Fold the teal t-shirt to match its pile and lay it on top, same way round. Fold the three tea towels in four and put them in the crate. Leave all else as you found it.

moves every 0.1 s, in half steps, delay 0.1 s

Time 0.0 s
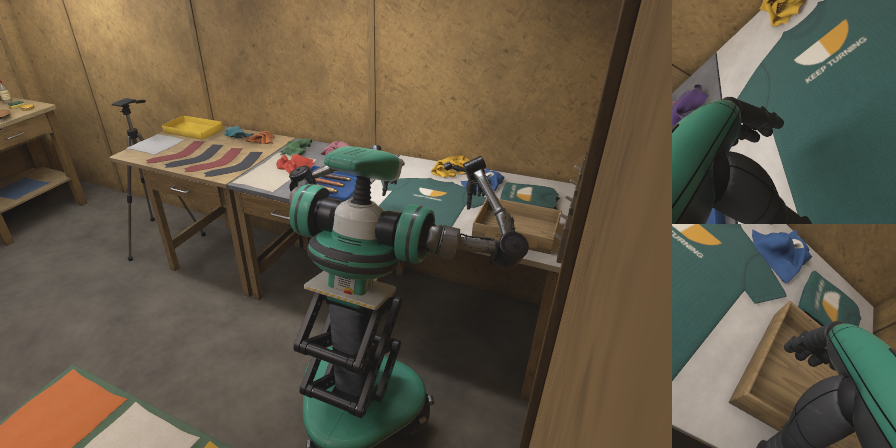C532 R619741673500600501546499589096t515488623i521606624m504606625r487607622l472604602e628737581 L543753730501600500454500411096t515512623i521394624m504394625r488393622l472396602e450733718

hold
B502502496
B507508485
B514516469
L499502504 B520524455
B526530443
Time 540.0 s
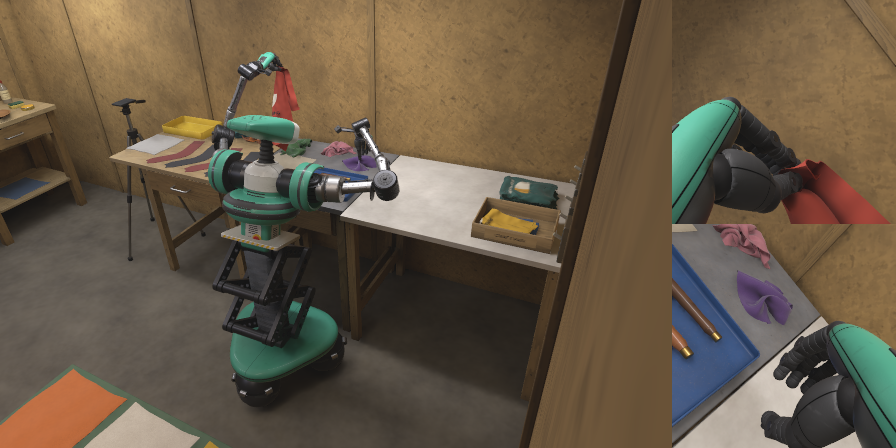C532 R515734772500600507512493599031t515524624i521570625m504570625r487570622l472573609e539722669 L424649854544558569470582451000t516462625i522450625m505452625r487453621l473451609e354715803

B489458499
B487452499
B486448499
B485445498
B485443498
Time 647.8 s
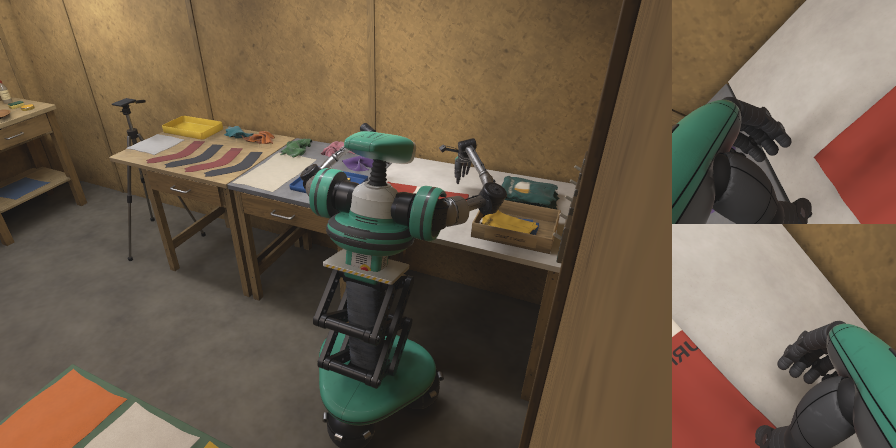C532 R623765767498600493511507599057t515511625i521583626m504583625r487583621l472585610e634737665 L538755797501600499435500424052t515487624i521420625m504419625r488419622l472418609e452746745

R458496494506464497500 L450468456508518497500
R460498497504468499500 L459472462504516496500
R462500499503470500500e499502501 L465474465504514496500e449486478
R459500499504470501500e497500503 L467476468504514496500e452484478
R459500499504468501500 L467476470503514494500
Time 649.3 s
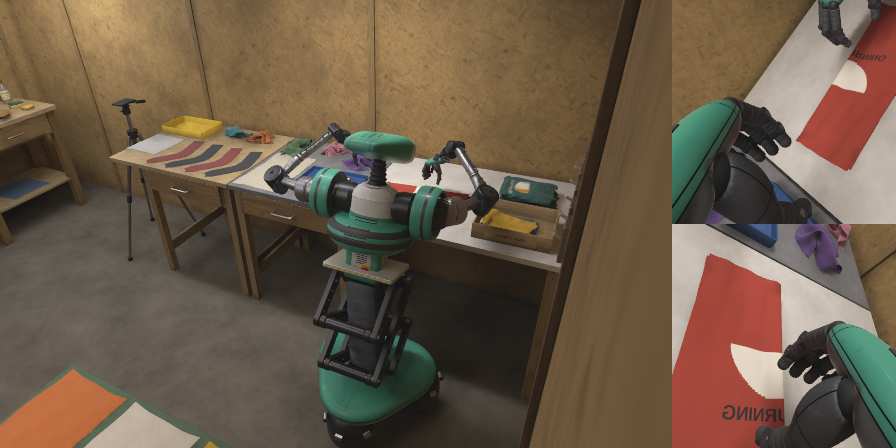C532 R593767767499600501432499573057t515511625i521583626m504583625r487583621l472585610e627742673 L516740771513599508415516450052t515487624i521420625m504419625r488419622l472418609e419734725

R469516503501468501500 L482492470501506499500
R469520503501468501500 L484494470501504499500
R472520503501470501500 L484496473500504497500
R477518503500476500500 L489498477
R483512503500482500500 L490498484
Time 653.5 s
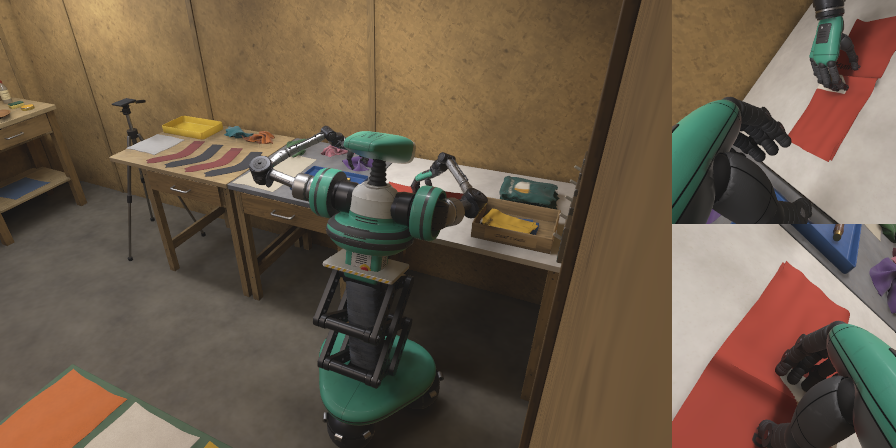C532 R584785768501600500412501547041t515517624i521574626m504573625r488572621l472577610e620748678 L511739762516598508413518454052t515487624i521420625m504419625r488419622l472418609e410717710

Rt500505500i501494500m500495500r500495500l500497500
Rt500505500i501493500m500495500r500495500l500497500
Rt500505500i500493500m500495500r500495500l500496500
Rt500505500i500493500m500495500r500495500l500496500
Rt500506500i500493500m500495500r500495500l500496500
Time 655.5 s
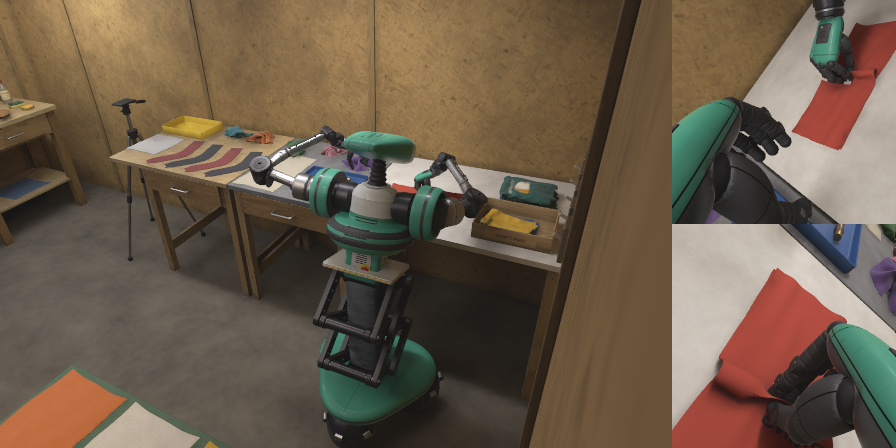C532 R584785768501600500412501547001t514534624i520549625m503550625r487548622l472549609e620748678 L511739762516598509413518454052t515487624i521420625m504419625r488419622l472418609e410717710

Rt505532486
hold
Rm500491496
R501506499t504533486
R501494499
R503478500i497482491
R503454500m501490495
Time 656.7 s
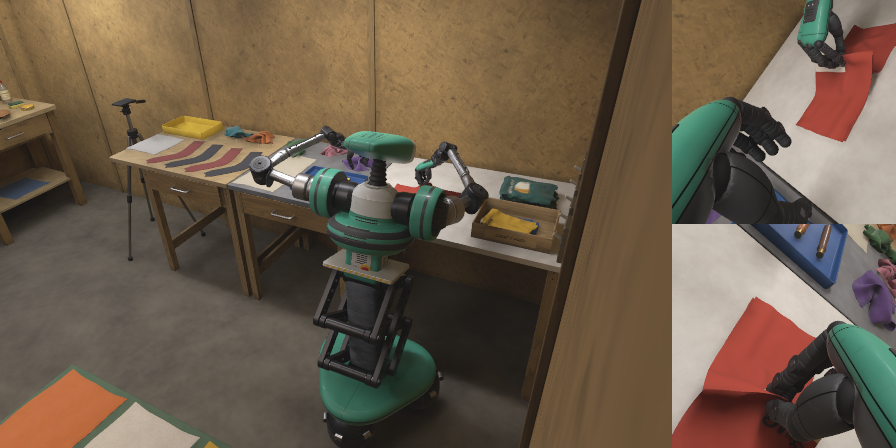C532 R584769767500600500412500547000t515534625i522549625m506550626r487548622l472549609e621741680 L511739762516598508413518454052t515487624i521420625m504419625r488419622l472418609e410717710

R500430494500504500500t504534485
R499428490501506499500e510466499
R500428486501506499500e513466493
R501430482501508499500e513472490
R501430479503508500500e513472490
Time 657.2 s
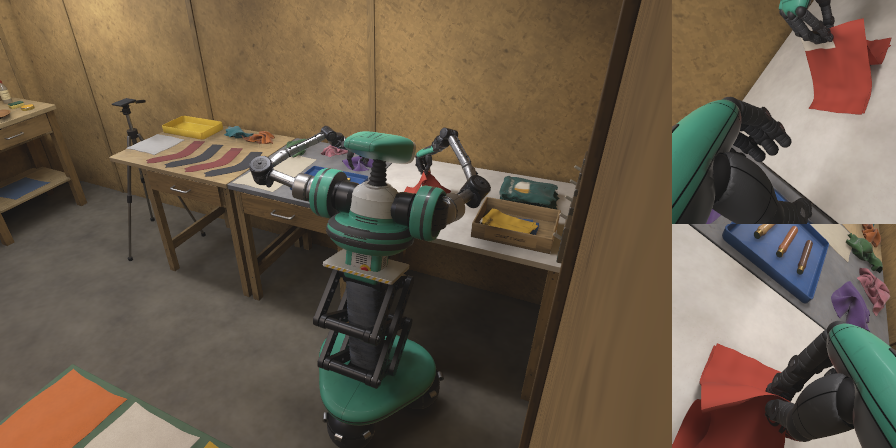C532 R584751765501600501414501551000t515534625i522549625m506550626r487548622l472549609e623733679 L511739762516598508413518454052t515487624i521420625m504419625r488419622l472418609e410717710

R503436477501510499500
R503442477501512499500
R506446475501514499500
R511450469501516499500
R517452463501518499500
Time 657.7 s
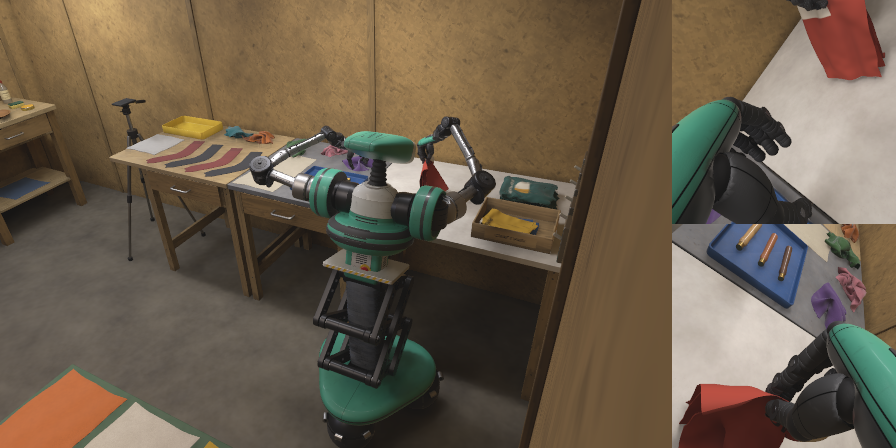C532 R585736759502600503420500560000t515534625i522549625m506550627r487548622l472549609e627728675 L511739763516598508413518454052t515487624i521420625m504419625r488419622l472418609e410717710

R523456458501522499500
R530458453501524499500
R534462449501528499500
R535466448500528497500
R531474455500524497500e527486453
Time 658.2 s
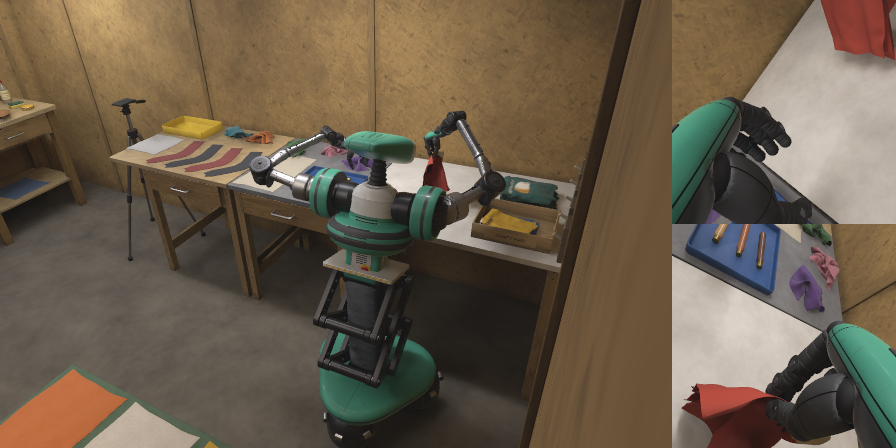C532 R592725748504600504435500576000t515534625i522549625m506551627r487548622l472549609e635725665 L511739763516598508413518454052t515487624i521420625m504419625r488419622l472418609e410717710

R523482466500518497500
R513492482500510500500
hold
hold
hold
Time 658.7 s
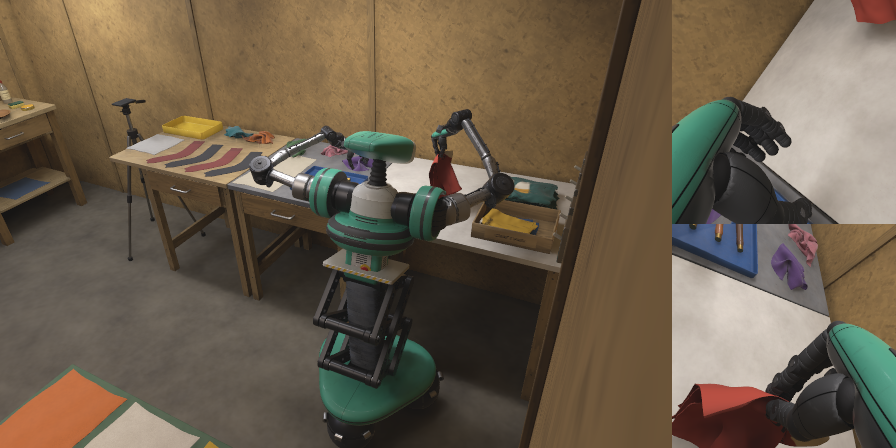C532 R597723742505600504443500582000t514535625i522549625m506551627r487548622l472549609e637724660 L511739762516598508413518454052t515487624i521420625m504419625r488419622l472418609e410717710

hold
hold
hold
hold
hold
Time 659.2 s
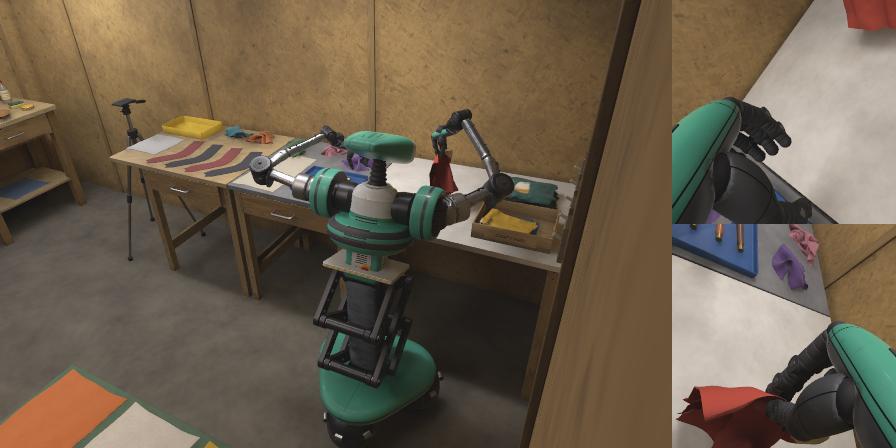C532 R597723742505600504443500582000t514535625i522549625m506551627r487548622l472549609e637723660 L511739762516598508413518454052t515487624i521420625m504419625r488419622l472418609e410717710

hold
hold
hold
hold
hold
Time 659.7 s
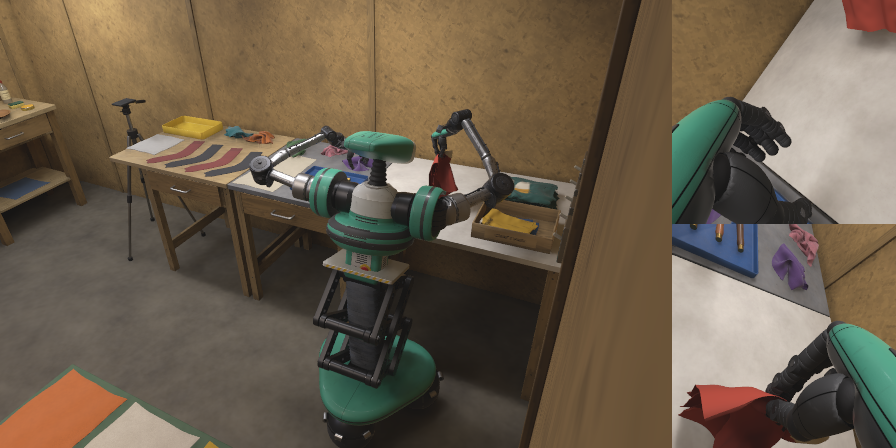C532 R597723742505600504443500582000t514535625i522549625m506551627r487548622l472549609e637723660 L511739762516598508413518454052t515487624i521420625m504419625r488419622l472418609e410717710

hold
hold
hold
hold
hold
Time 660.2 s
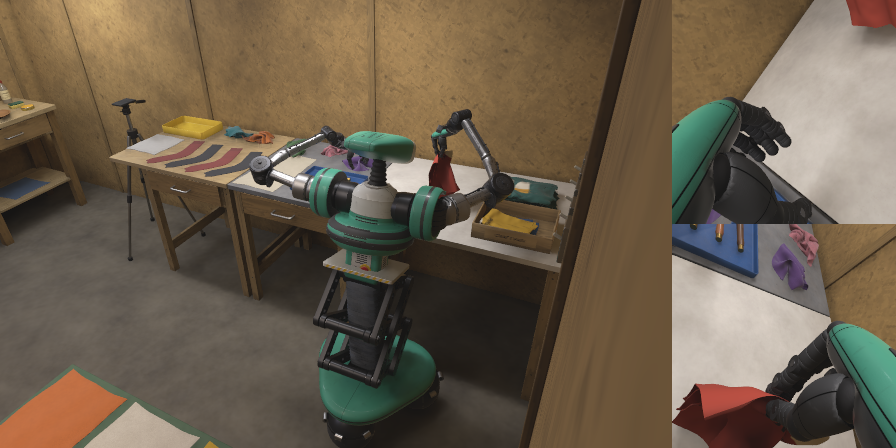C532 R597723742505600504443500582000t514535625i522549625m506551627r487548622l472549609e637723660 L511739762516598508413518454052t515487624i521420625m504419625r488419622l472418609e410717710

hold
hold
hold
hold
hold
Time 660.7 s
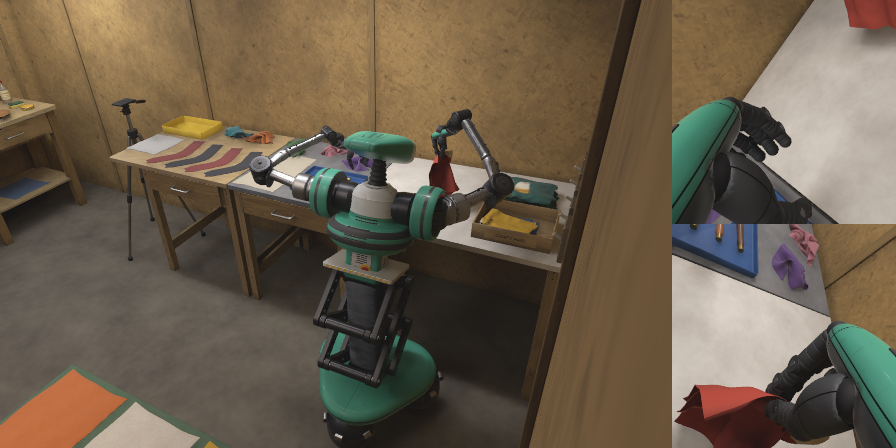C532 R597723742505600504443500582000t514535625i522549625m506551627r487548622l472549609e637723660 L511739762516598508413518454052t515487624i521420625m504419625r488419622l472418609e410717710

hold
hold
hold
hold
hold
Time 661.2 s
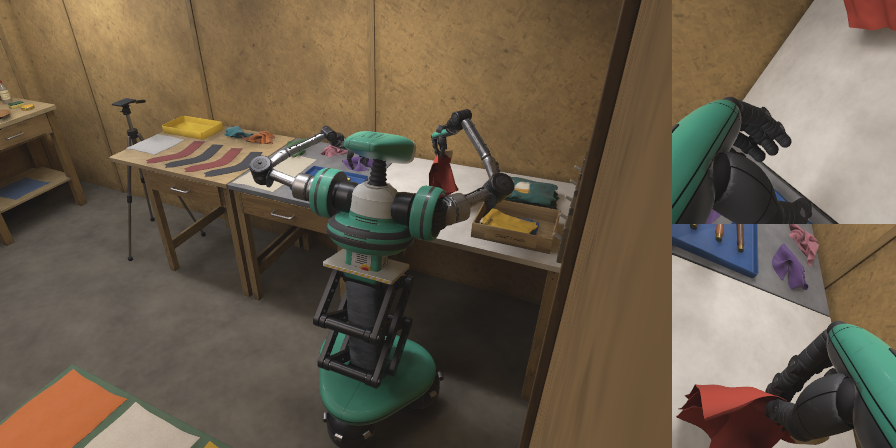C532 R597723742505600504443500582000t514535625i522549625m506551627r487548622l472549609e637723660 L511739762516598508413518454052t515487624i521420625m504419625r488419622l472418609e410717710

hold
hold
hold
hold
hold
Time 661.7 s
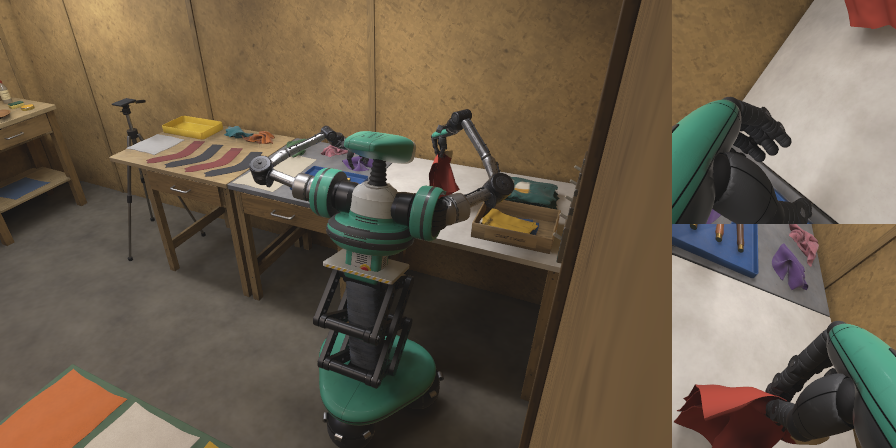C532 R597723742505600504443500582000t514535625i522549625m506551627r487548622l472549609e637723660 L511739762516598508413518454052t515487624i521420625m504419625r488419622l472418609e410717710

hold
hold
hold
hold
hold
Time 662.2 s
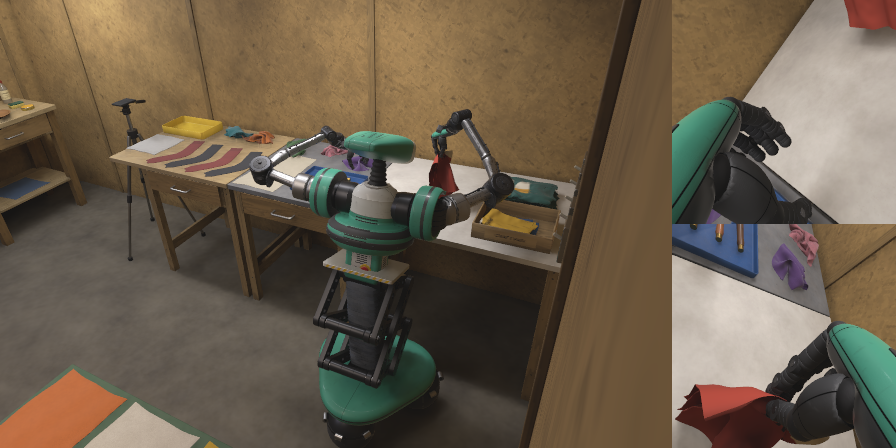C532 R597723742505600504443500582000t514535625i522549625m506551627r487548622l472549609e637723660 L511739762516598508413518454052t515487624i521420625m504419625r488419622l472418609e410717710

hold
R504496496496504501500
R510494490490508501500
R517490486483514503500
R523488483477516506500
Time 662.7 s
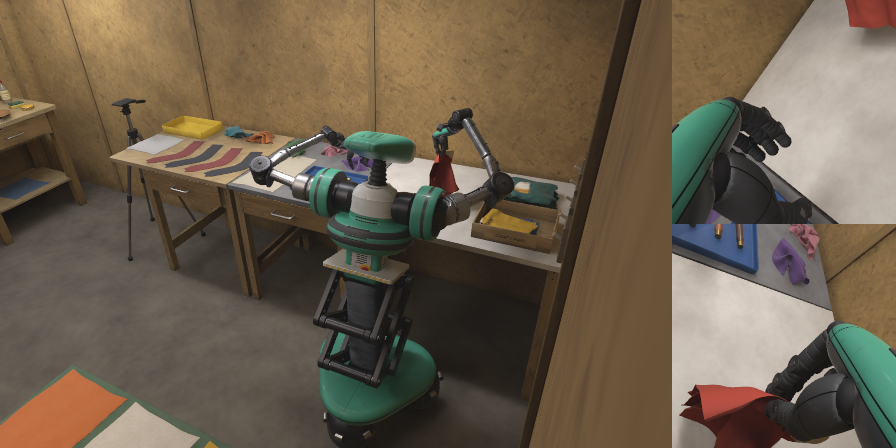C532 R599722740504600497448505585000t514534625i522549625m506551627r487548622l472549609e637722660 L511739762516598508413518454052t515487624i521420625m504419625r488419622l472418609e410717710

R527488482476518507500
R527488482476520507500
R527488482475520506500
R525488480475518506500
R521490484480514506500
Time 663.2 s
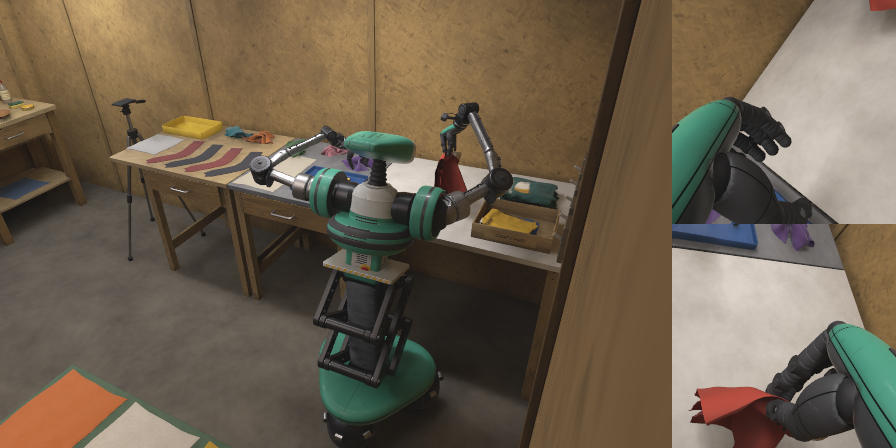C532 R605719735496597476462521590000t514534625i522549625m506551627r487548622l472549609e636718662 L511739762516598508413518454052t515487624i521420625m504419625r488419622l472418609e410717710

R514492489486510503500
R508496494493506501500
R503498497
hold
hold
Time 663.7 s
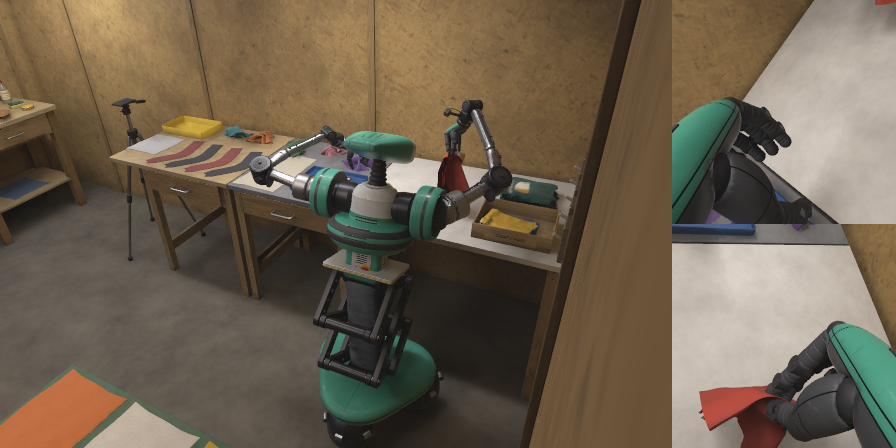C532 R607718733493595470466526590000t514534625i522549625m506551627r487548622l472549609e635717662 L511739762516598508413518454052t515487624i521420625m504419625r488419622l472418609e410717710

hold
hold
hold
hold
hold
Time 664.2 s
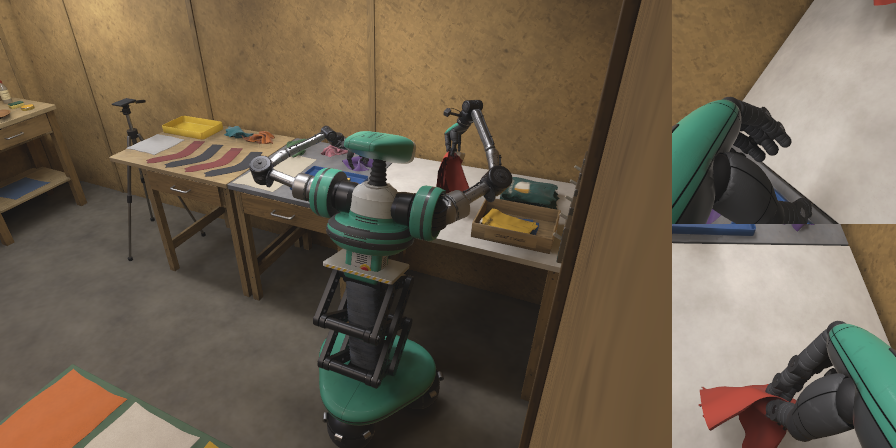C532 R607718733493595470466526590000t514534625i522549625m506551627r487548622l472549609e635717662 L511739762516598508413518454052t515487624i521420625m504419625r488419622l472418609e410717710

hold
hold
hold
hold
hold
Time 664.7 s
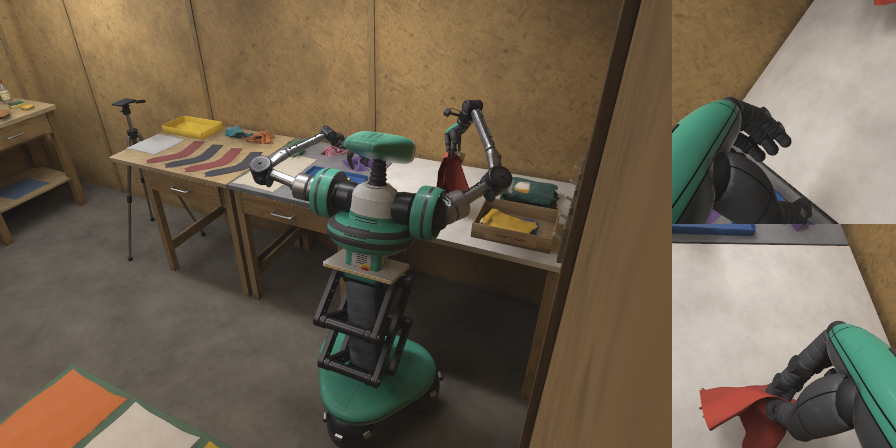C532 R607718733493595470466526590000t514534625i522549625m506551627r487548622l472549609e635717662 L511739762516598508413518454052t515487624i521420625m504419625r488419622l472418609e410717710

hold
hold
hold
hold
hold
R500508503500494500500
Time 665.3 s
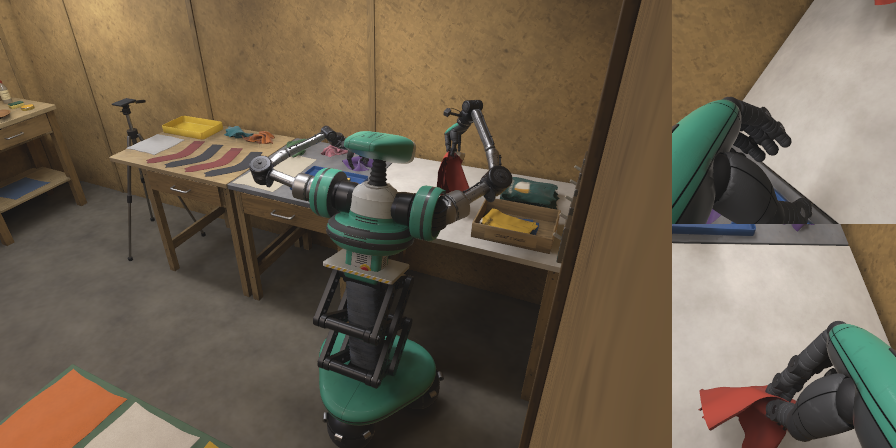C532 R607718733493595470466526590000t514534625i522549625m506551627r487548622l472549609e635717662 L511739762516598508413518454052t515487624i521420625m504419625r488419622l472418609e410717710

R499520504501486501500
R497534508500476503500
R496540510500470503500
R489546511501470504500
R482546510504470504500
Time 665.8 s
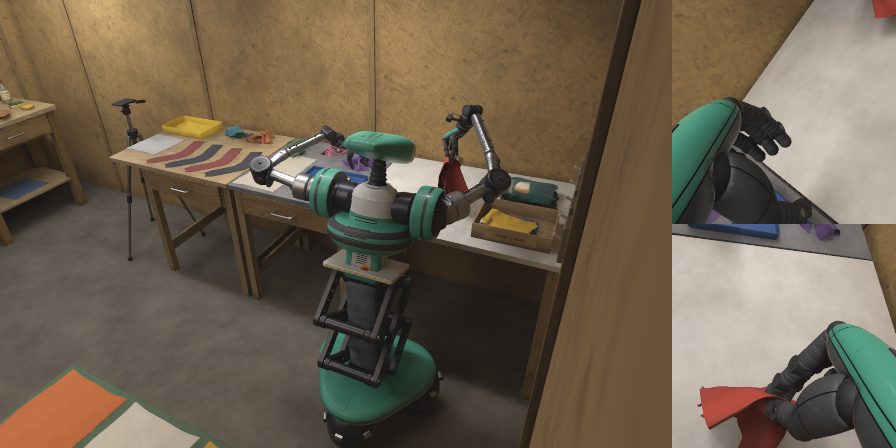C532 R606726735497595469448525582000t514534625i522549625m506551627r487548622l472549609e635722664 L511739763516598508413518454052t515487624i521420625m504419625r488419622l472418609e410717710

R473546513504472504500
R468546516503474506500
R462544518501478504500e490518516
R460540520503482506500
R456536519504488504500
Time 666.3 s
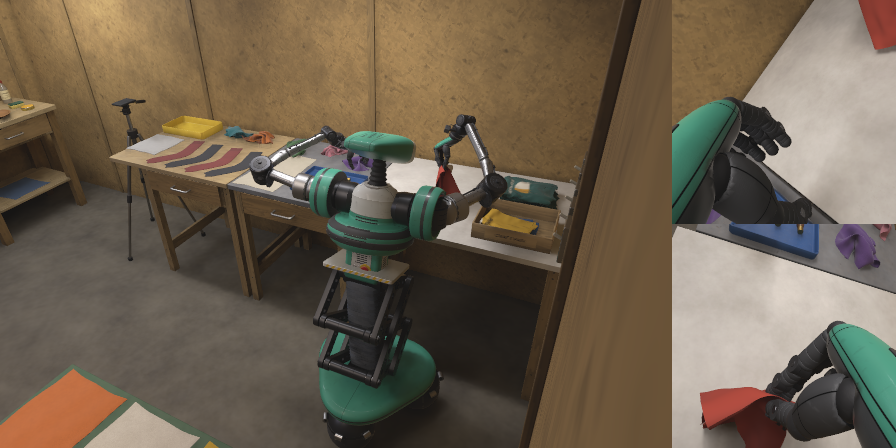C532 R598738739500596471431521569000t515535625i522549625m506551627r487548622l472549609e633727668 L511739763516598508413518454052t515487624i521420625m504419625r488419622l472418609e410717710

R453534519507492504500
R452532517508494503500
R455532517508496503500
R456536516508498503500
R458538517508500503500
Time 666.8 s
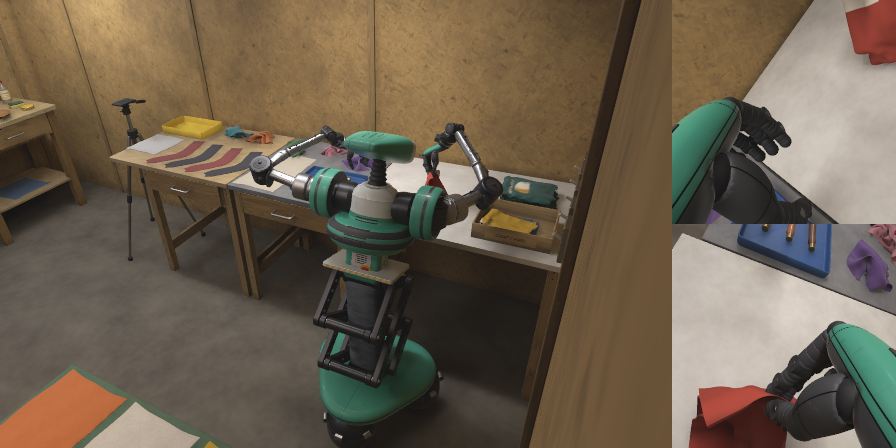C532 R586747744498597477426514566000t515535625i522549625m506551627r487548622l472549609e631733670 L511739762516598508413518454052t515487624i521420625m504419625r488419622l472418609e410717710

R459540516508500503500
R459540516510500504500
R462540516511500503500
R462542516511502503500e499520499
R462542516511502503500
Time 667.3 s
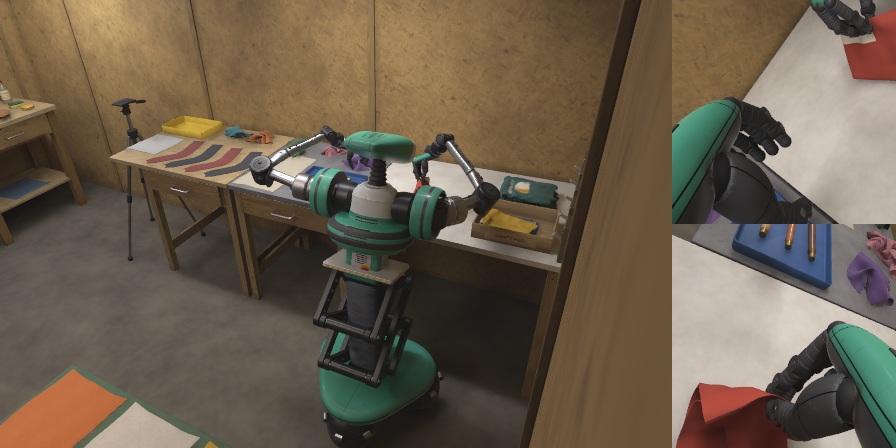C532 R576757749496599486426507567000t515535625i522549625m506551627r487548622l472549609e629740671 L511739762516598508413518454052t515487624i521420625m504419625r488419622l472418609e410717710

R463544514511502503500
R465544516511502503500
R465544516511502503500
R465544516511502503500
R463544514511502503500
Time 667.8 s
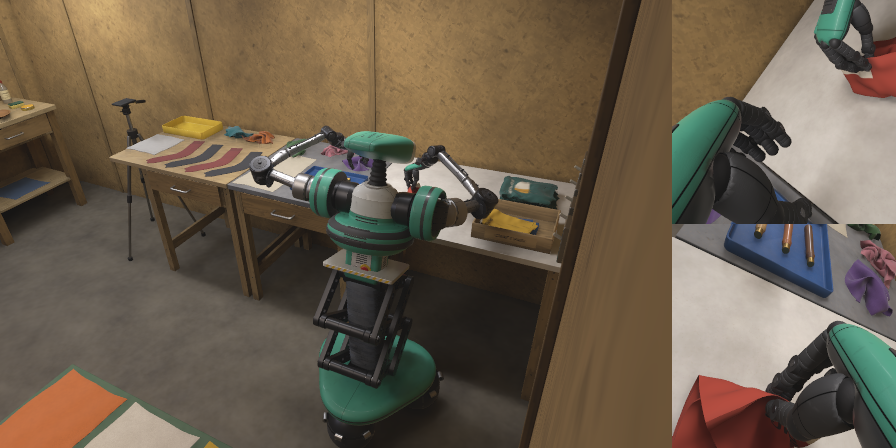C532 R566769753493600495427499568000t515535625i522549625m506551627r487548622l472549609e628746671 L511739762516598508413518454052t515487624i521420625m504419625r488419622l472418609e410717710

R465544516513502504500
R466542517514504506500
R470536513511504506500
R477526509510502504500
hold
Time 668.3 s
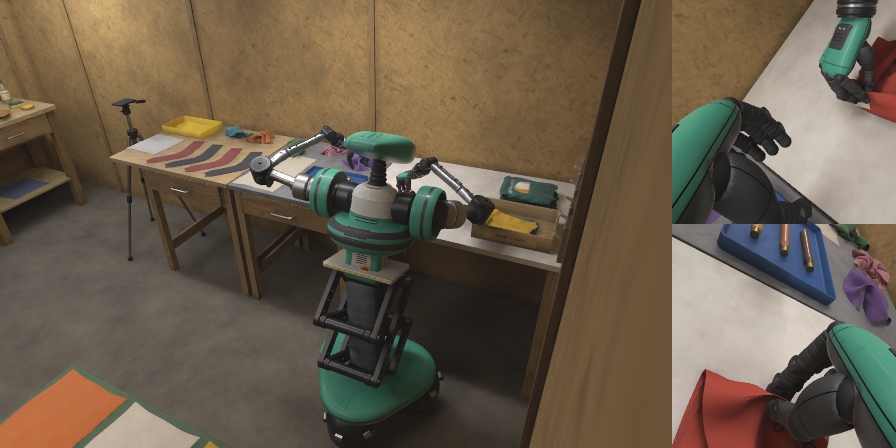C532 R558778757489599505429489569000t515535625i522549625m506551627r487548622l472549609e625753670 L511739762516598508413518454052t515487624i521420625m504419625r488419622l472418609e410717710

R497504500
R500500500
R500500500
hold
R494498503501498501500
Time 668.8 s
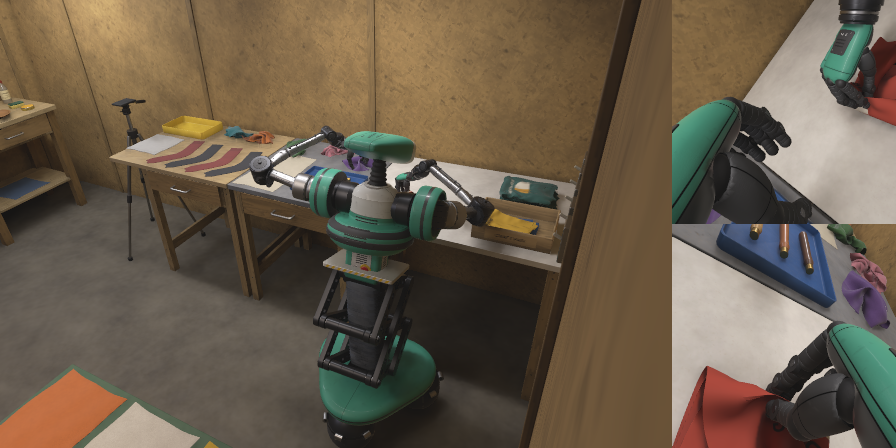C532 R558779757489599506429488569000t515535625i522549625m506551627r487548622l472549609e625754670 L511739762516598508413518454052t515487624i521420625m504419625r488419622l472418609e410717710

R486496509503494503500
R476498513506492503500
R472498517507490504500
R466500517507488504500
R468500518507490504500
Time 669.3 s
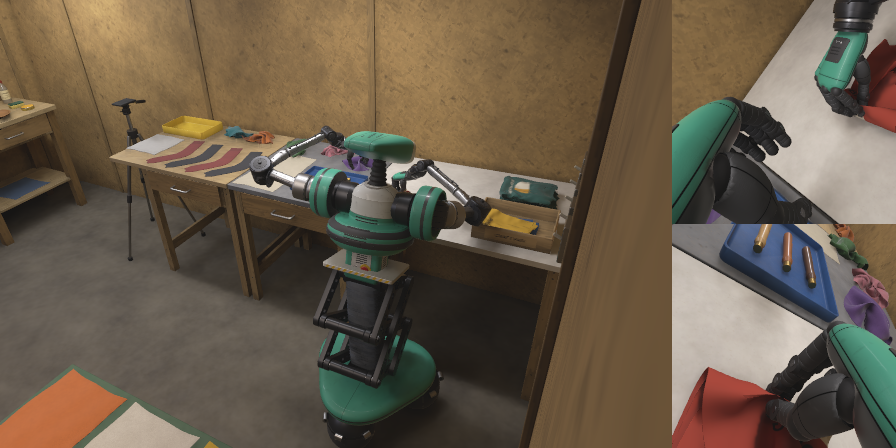C532 R552779761486599509424483563000t515535625i522549625m506551627r487548622l472549609e622755673 L511739762516598508413518454052t515487624i521420625m504419625r488419622l472418609e410717710

R466504517506490503500e482500518
R468508516506492503500
R473508513504494501500
R480508509503496500500
R492504506503498500500
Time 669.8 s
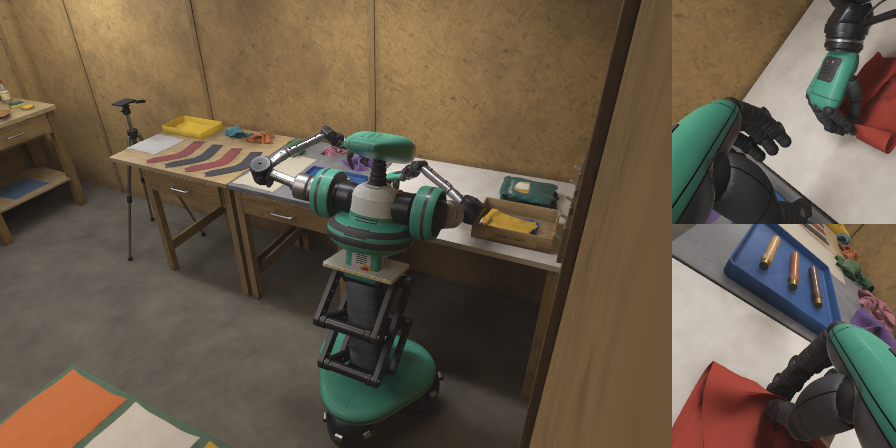C532 R545780764483598512421480557000t515535625i522549625m506551627r487548622l472549609e617756677 L511739762516598508413518454052t515487624i521420625m504419625r488419622l472418609e410717710

R496500501
hold
hold
R499500501499498499500t504533485i497482491
R493500504t503524491i498490496m498495496r500505500l499505501
R487500507497498497500t501505497i499507500m498510499r500512500l499512501
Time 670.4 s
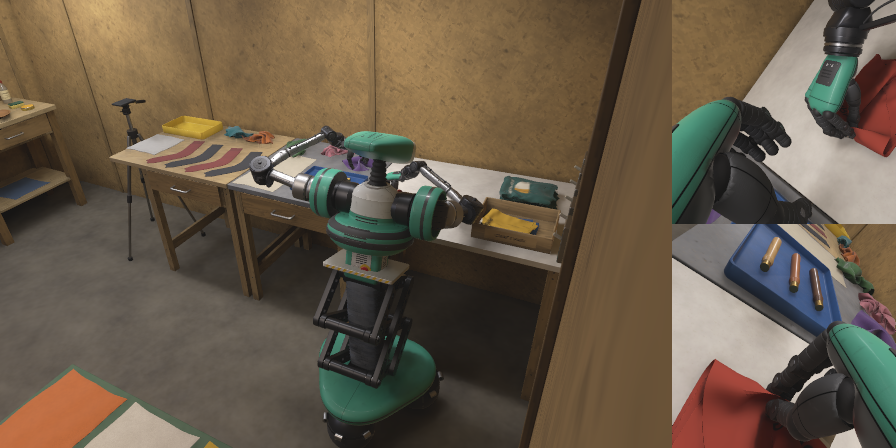C532 R544781765484598512420480556000t515535625i522549625m506551627r487548622l472549609e616756678 L511739762516598508413518454052t515487624i521420625m504419625r488419622l472418609e410717710

R484500507497498497500t500491500i500518500m498519501r499520500l499519501
R483500506497498497500t501488500i500519499m499516499r500516500l500515500
R484502507497498497500t500486501i500516499m499511499r501510499l501507499
R483502509497498497500t500494500i500506500m500503498r501504500l501506499
R483500509497496497500m500501500
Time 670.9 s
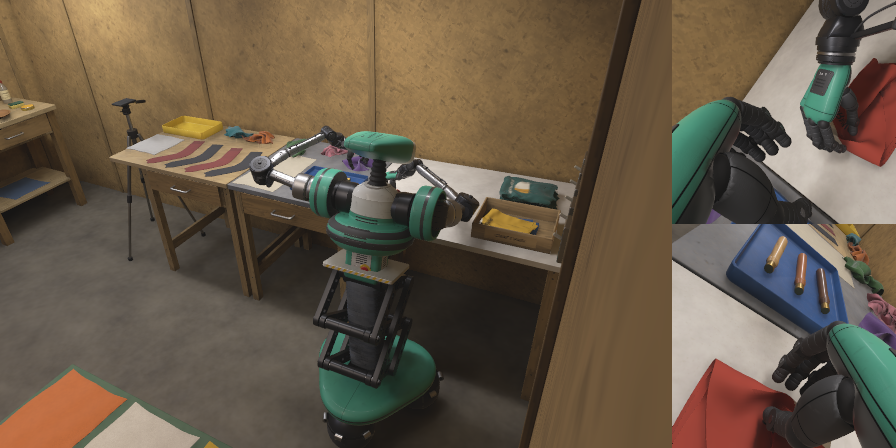C532 R540781767486599509419483555029t515525624i521569625m504569625r488568622l472567609e612754682 L511739762516598508413518454052t515487624i521420625m504419625r488419622l472418609e410717710

R486500506499498496500r500501500
R490500504499498496500i500499500
hold
hold
hold
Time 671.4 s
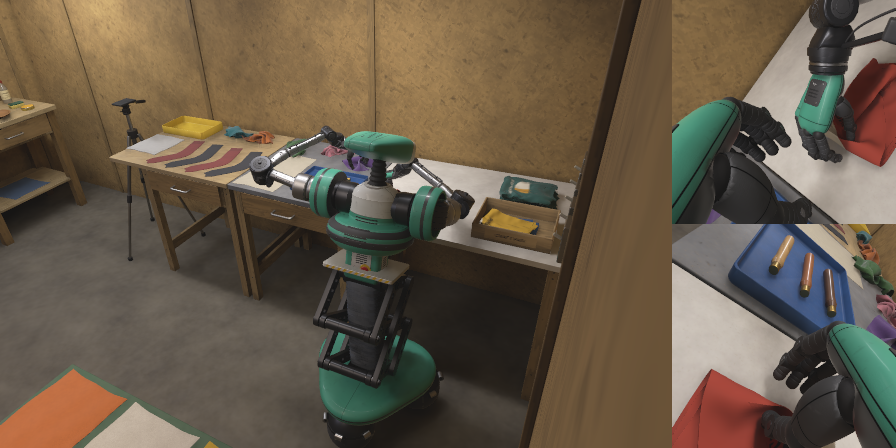C532 R537781768488599507417486554030t515524624i521569625m504569625r488569621l472572609e609753684 L511739762516598508413518454052t515487624i521420625m504419625r488419622l472418609e410717710

R497478503499502499500t500497500i500503500m500503500r500504500l500503500
R494458503497504497500t500495500i500505500m500505500r500505500l500505500
R494440503499508496500r500505500
R497442500497512494500
R504448496499516496500
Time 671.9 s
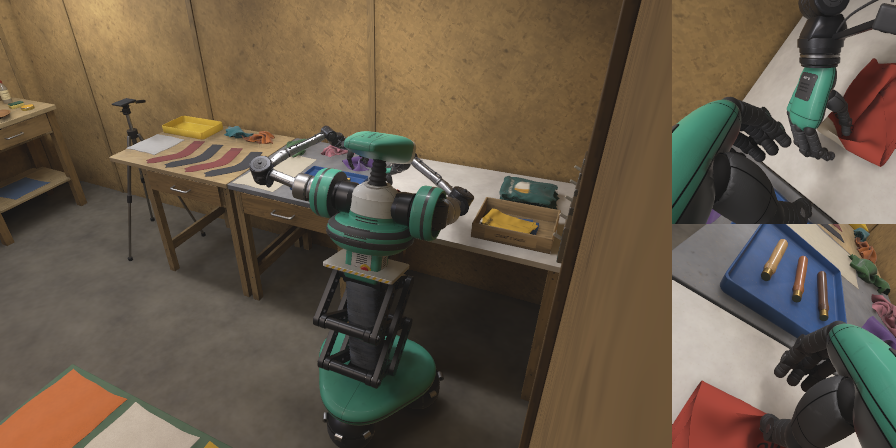C532 R537773768491599507419489558039t515520624i521574625m504574625r488574622l472576609e609747687 L511739763516598508413518454052t515487624i521420625m504419625r488419622l472418609e410717710

R514462489497522497500
R527470482497528497500e532478484
R534474477497532497500
R538478473497534497500
R541482470496536499500
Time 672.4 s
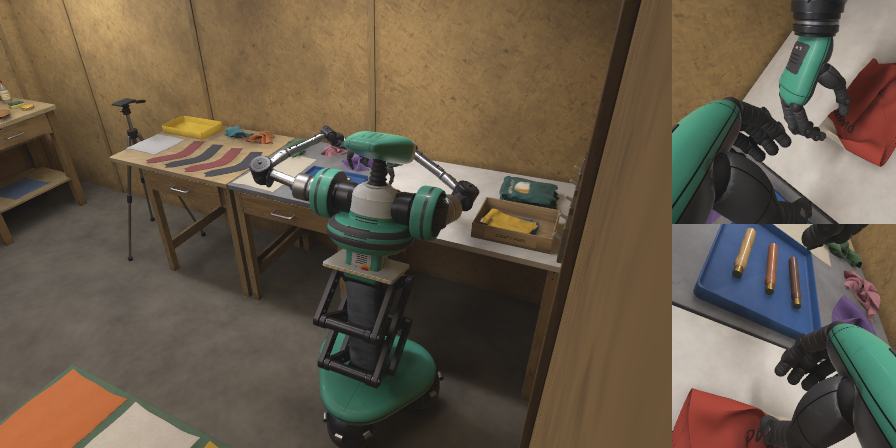C532 R543764765495600506434492575039t515519624i521574625m504574625r488575622l472577609e616742683 L511739762516598508413518454052t515487624i521420625m504419625r488419622l472418609e410717710

R544484470496538499500
R544490470496538499500
R542494472497536497500
R541498473497534497500
R540498474497532497500
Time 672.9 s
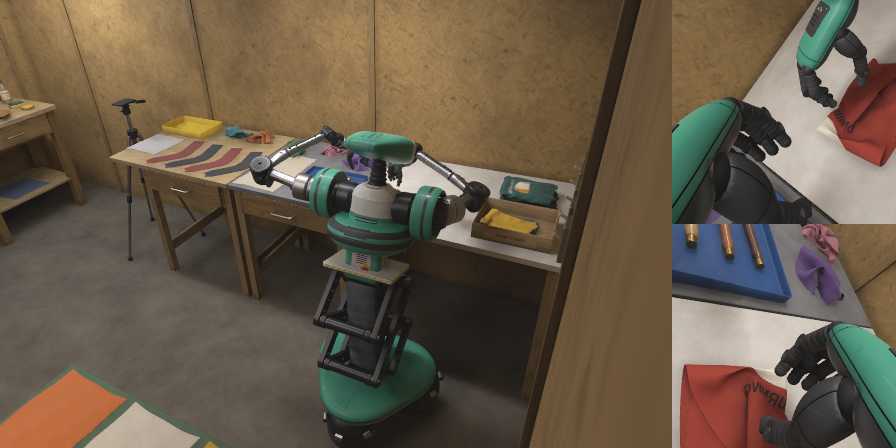C532 R554761757498600505462494592039t515519624i521574625m504574625r488575622l472577609e624741676 L511739762516598508413518454052t515487624i521420625m504419625r488419622l472418609e410717710

R540500474496532499500
R541500473497532500500
R540500472497532500500e521492476
R541500473496532499500e520490477
R541500473496532499500e517492480
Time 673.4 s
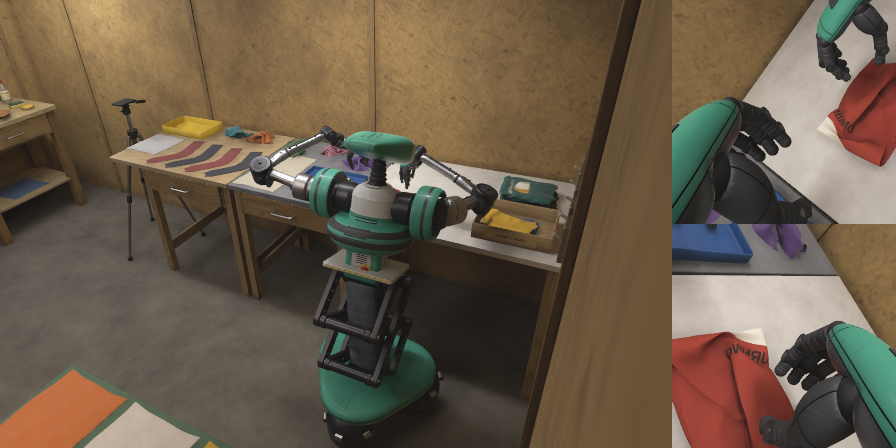C532 R564761751499600504490496599039t515519624i521574625m504574625r488575622l472577609e630740670 L511739762516598508413518454052t515487624i521420625m504419625r488419622l472418609e410717710

R544502473496532499500e517496480
R544502473496532499500e515496479
R545502472497534500500
R542502472497532500500
R537504474497526500500
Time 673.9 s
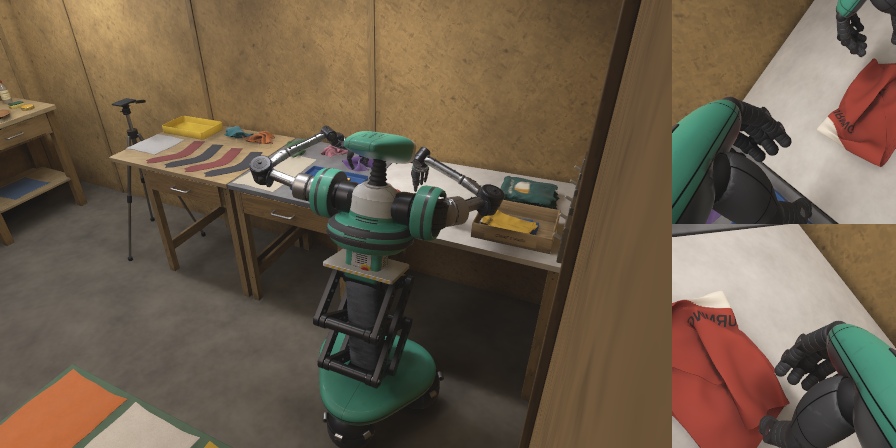C532 R575762744500600502519498598039t515519624i521574625m504574625r488575622l472577609e634739664 L511739763516598508413518454052t515487624i521420625m504419625r488419622l472418609e410717710

R528504483497518500500
R514502491497510500500
hold
hold
hold
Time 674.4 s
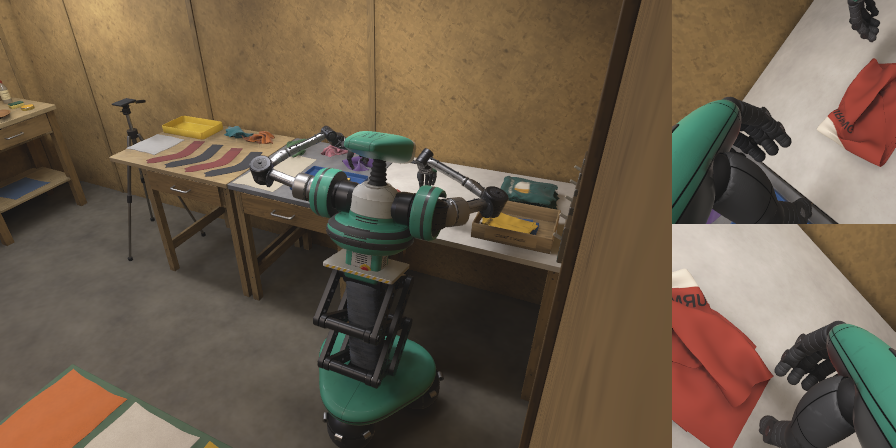C532 R580763741500600500530500595039t515519624i521574625m504574625r488575622l472577609e635739663 L511739762516598508413518454052t515487624i521420625m504419625r488419622l472418609e410717710

R490502510t500497500i500503500m500503500r500503500l500503500
R480504520t500493500i500507500m500507500r500507500l501506500
R466508534r500506500
R458512543500502500500l500504500
R453518544
